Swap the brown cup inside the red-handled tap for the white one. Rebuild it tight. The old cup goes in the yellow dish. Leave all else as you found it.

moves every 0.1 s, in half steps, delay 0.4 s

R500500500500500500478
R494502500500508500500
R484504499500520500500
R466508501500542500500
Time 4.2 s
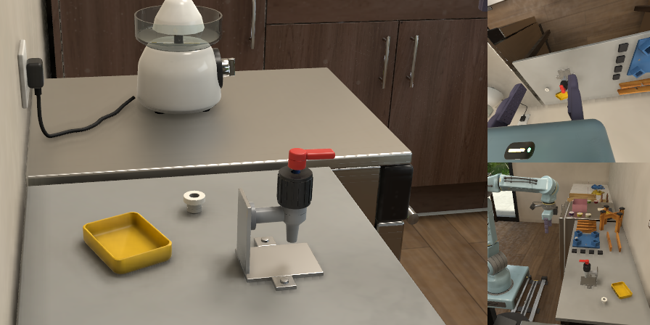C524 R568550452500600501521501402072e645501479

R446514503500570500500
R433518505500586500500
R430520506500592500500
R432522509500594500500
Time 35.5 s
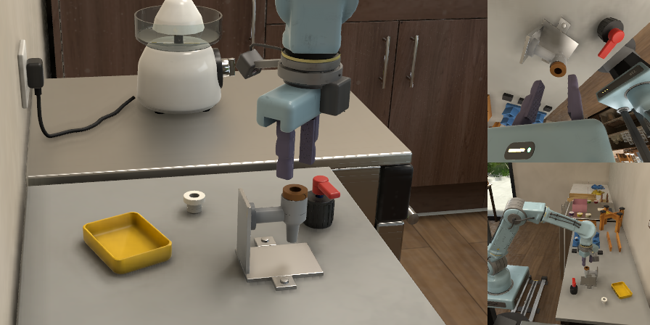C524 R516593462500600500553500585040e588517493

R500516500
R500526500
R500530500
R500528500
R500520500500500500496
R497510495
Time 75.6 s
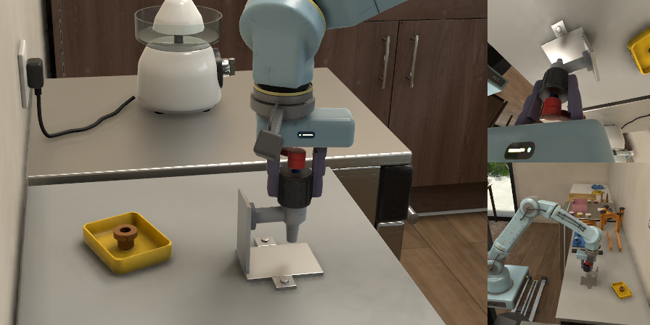C524 R509601459500600500400500506037e586521462

R515504507498610499500
R511504504498590499500
R508504503498566499500
R506504500498550499500
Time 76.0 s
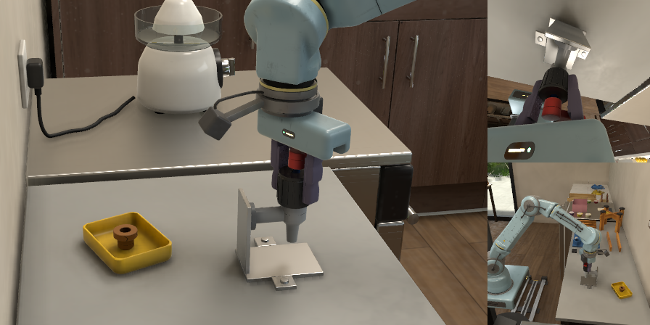C524 R511601463500600500448500585037e588522454

R504504499498544499500
R503504499498536499500
R502504501498530499500
R502504501498524499500e499508483
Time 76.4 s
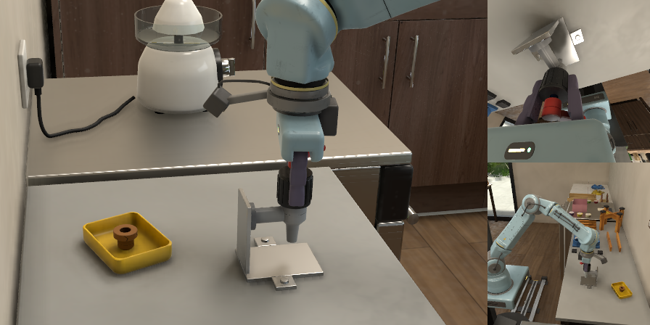C524 R514601463500600501502500600037e590523450

R500504500498522499500
R500504500498516499500e498512482
R499504502498510499500
R497504501498508499500
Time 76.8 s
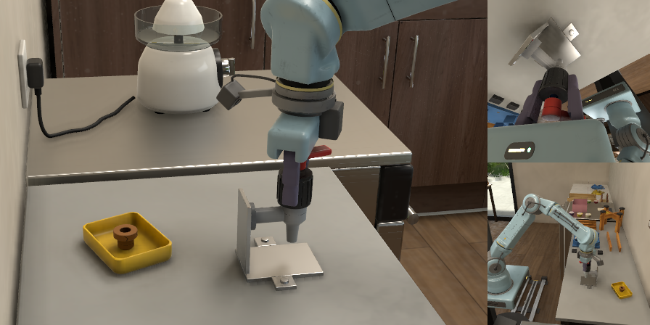C524 R515601463500600501531500595037e591524445

R497504501498508499500
R497504501498508499500
R497504501498508499500e497508490
R499504502498508499500e498508489
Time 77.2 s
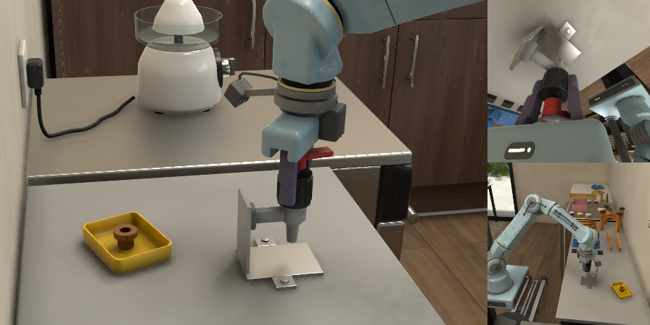C524 R516601463500600501539500592037e591526442

R500500500500498500500e500496506
hold
hold
hold
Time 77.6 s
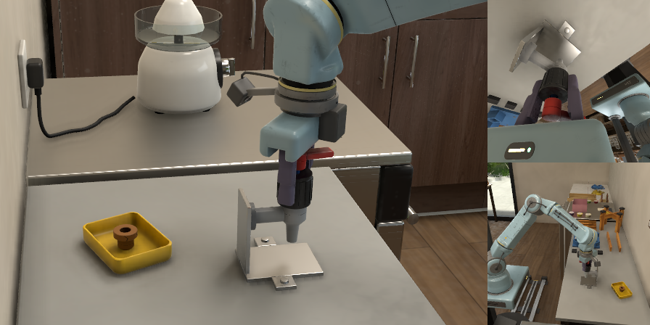C524 R516601463500600501543500590037e591526441

hold
R500500500500498500513
hold
hold
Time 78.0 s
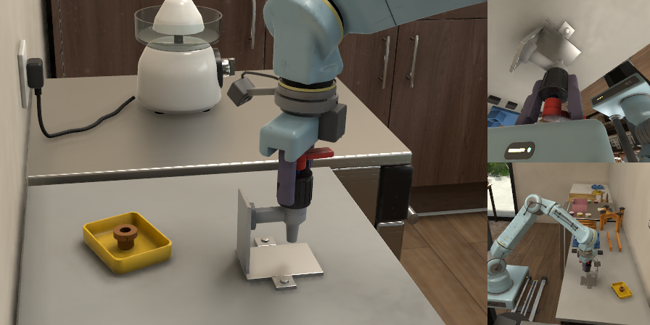C524 R516601463500600501543500590037e591526442

hold
R499498502
R502492507
R502474511e503500497
R502446507e508502488
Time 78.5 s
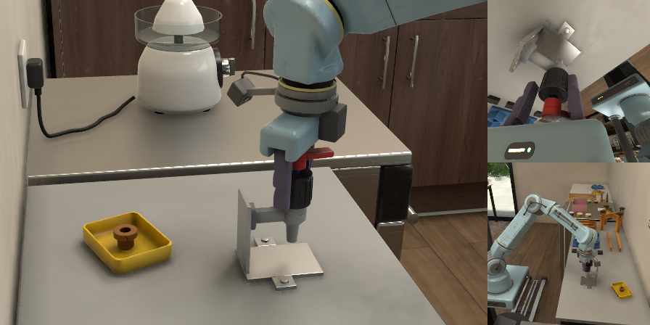C524 R516601463500600501543500590050e591526442

R503424499498500499522e513496492
R508412501
R525416506
R551426511
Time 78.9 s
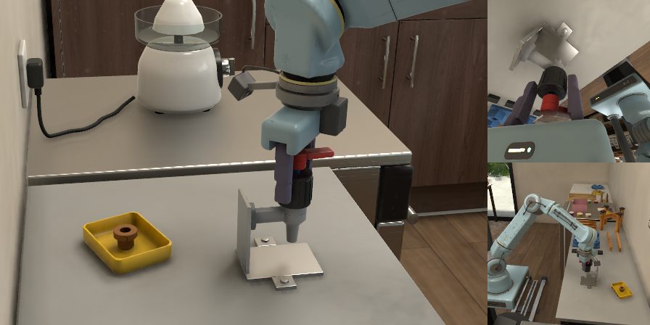C524 R516597465500600501543500590050e593526441

R565440514e563464509
R563462515e557476500
R547480510e544482502
R531488508e525490500
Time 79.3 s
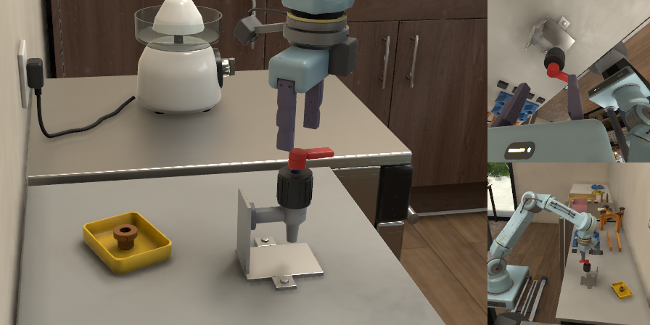C524 R519581465500600500543500590071e597522443

R514494503e510498495
hold
hold
hold
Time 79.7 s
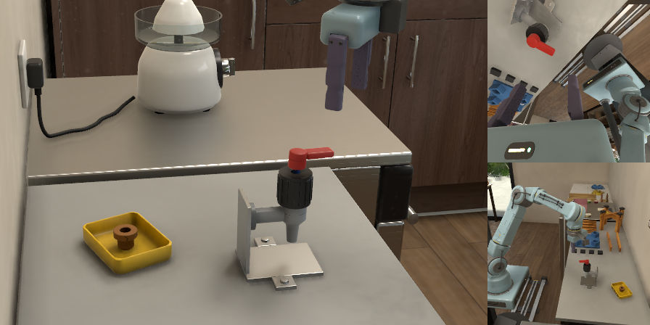C524 R532571468499600500542501591072e611515445

hold
hold
hold
hold
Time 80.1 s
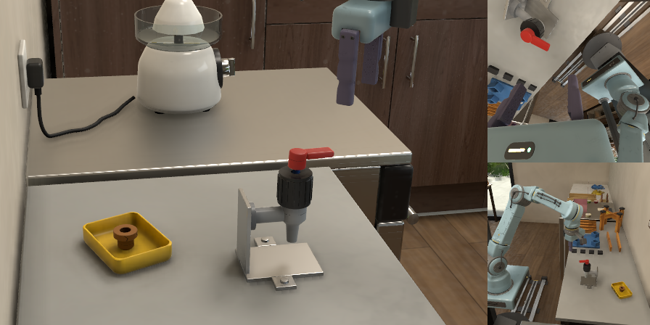C524 R533570468500600500543500590072e611515444

hold
hold
hold
hold
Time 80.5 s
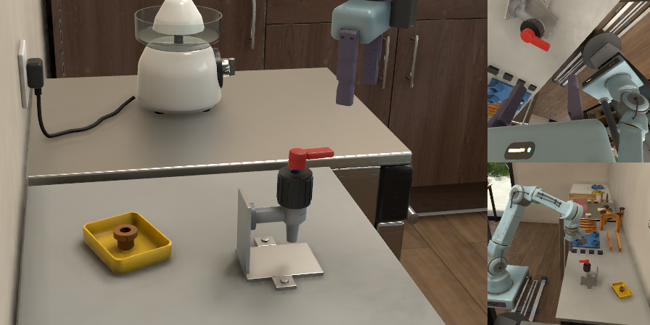C524 R533570468500600500543500590072e611515444

hold
hold
hold
hold
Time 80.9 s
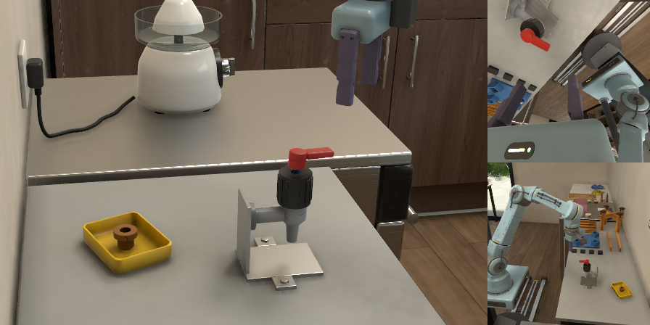C524 R533570468500600500543500590072e611515444

done
